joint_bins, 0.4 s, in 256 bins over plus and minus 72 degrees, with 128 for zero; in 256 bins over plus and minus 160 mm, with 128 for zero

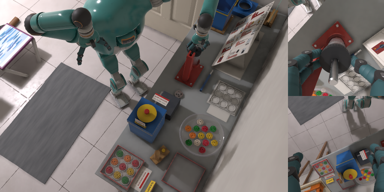R joints 23 142 40 88 -35 114 128, 336 -283 448, 0 0 -100, 0 100 0, 126, tips 0 -75 146, 12 74 147, -12 74 147. L joints 125 83 -82 108 -69 92 123, 473 245 200, 0 -4 -100, 34 94 -3, 51, tips 0 34 145, 12 -34 146, -12 -34 147. Torso joints 396. Base. Camera 1050 -473 1440, -37 23 -90, 57 82 -2

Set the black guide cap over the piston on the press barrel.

128 128 128 128 128 128 128 255 128 128 128 128 128 128 128 128 128 127 128 129 128 128 128 120 72 128 128 128 128 128 128 128 128 128 128 128 128 128
